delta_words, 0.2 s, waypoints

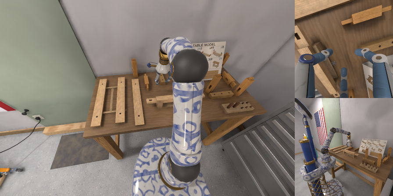R 96 510 582, -2 100 7, 62 -4 78, 65, tips 0 -40 147, 35 20 146, -35 20 147. Base. Camera 643, 0 77 63, 100 0 0

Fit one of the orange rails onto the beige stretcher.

R left 38 down 7 away 37 tipaway 2 cw 17 tipleft 2t500500500i500500500m500500500 B500500500
